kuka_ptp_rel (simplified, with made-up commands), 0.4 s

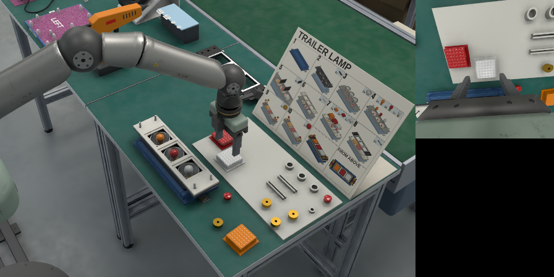R joints 19 58 -5 60 5 62 -24, 672 -250 79, 1 0 -100, -1 -100 0, 67. Torso joints 515. Base. Camera 39 -1030 1089, 42 58 -70, 81 -58 1

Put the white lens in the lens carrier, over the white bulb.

PTP_REL {A1 0.16, A2 2.20, A3 -0.04, A4 -3.19, A5 -0.14, A6 1.78, A7 0.07}
